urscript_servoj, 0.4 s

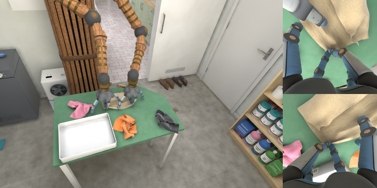R joints -74 63 124 68 -73 -50 -21, 537 123 873, 0 0 -100, 98 22 0, 0, tips 0 -10 183, 118 0 176, 0 8 183, -118 0 176. L joints 74 40 -111 87 38 -75 43, 546 327 873, 0 0 -100, -97 -23 0, 0, tips 0 6 179, 117 0 177, 0 -6 180, -120 0 176. Torso joints 675. Base. Camera 1378 15 1860, -64 30 -70, 34 94 9
servoj([-1.2927, 1.1019, 2.1681, 1.1791, -1.2655, -0.8783, -0.3680]) # right
rq_move(255) # right
set_thumb([0.000, -0.010, 0.183]) # right
set_index([0.118, 0.000, 0.176]) # right
set_middle([0.000, 0.008, 0.183]) # right
set_ring([-0.118, 0.000, 0.176]) # right
servoj([1.2975, 0.6924, -1.9287, 1.5165, 0.6652, -1.3018, 0.7495]) # left
rq_move(255) # left
set_thumb([0.000, 0.006, 0.179]) # left
set_index([0.117, 0.000, 0.177]) # left
set_middle([0.000, -0.006, 0.180]) # left
set_ring([-0.120, 0.000, 0.176]) # left
set_torso([0.675])
set_base([0.000, 0.000, 0.0000])

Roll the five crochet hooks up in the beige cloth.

servoj([-1.3085, 1.1160, 2.1694, 1.2132, -1.2587, -0.8896, -0.3823]) # right
set_thumb([0.000, 0.013, 0.169]) # right
set_index([0.116, 0.000, 0.177]) # right
set_middle([0.000, -0.021, 0.165]) # right
set_ring([-0.116, 0.000, 0.177]) # right
servoj([1.3116, 0.6982, -1.9340, 1.5446, 0.6675, -1.3209, 0.7555]) # left
set_thumb([0.000, -0.009, 0.169]) # left
set_index([0.115, 0.000, 0.177]) # left
set_middle([0.000, 0.019, 0.164]) # left
set_ring([-0.118, 0.000, 0.176]) # left
